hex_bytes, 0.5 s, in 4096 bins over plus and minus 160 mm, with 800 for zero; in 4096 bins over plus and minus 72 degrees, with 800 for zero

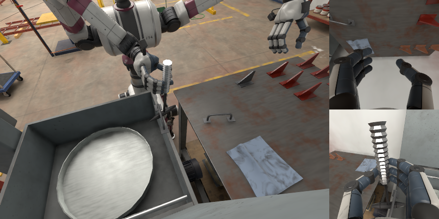R -25 332 394, 59 24 -77, -79 -2 -61, 20, tips 0 -20 144, 23 17 146, 0 18 146, -23 18 146. L 442 312 541, 15 88 -46, 98 -5 22, 54, tips 0 37 145, 23 -35 146, 0 -35 146, -23 -35 146. Camera 616, -6 76 64, 100 8 0

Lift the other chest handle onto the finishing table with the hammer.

7ED2A6818A3680F771F3B8008008008008008008008008008008008007FF7FE801800800800908800800800800800800800800800800800800
